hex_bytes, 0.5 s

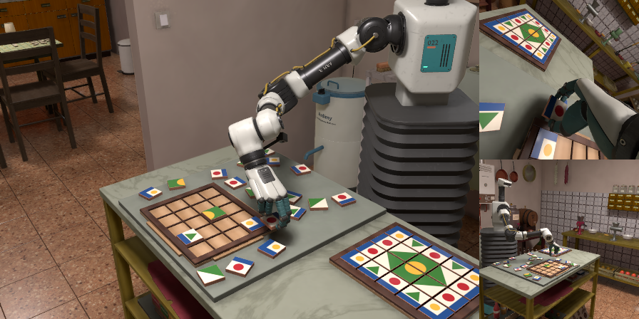R 65 671 1014, 1 100 0, 51 0 -86, 46, tips 15 16 124, 24 77 125, 7 78 125, -10 42 56, -22 42 51. Base. Camera 751, -1 45 90, 100 3 0

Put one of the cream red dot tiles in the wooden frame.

62974E8048077FAC93AC9800800800800800800800800800800800800800800800800800800
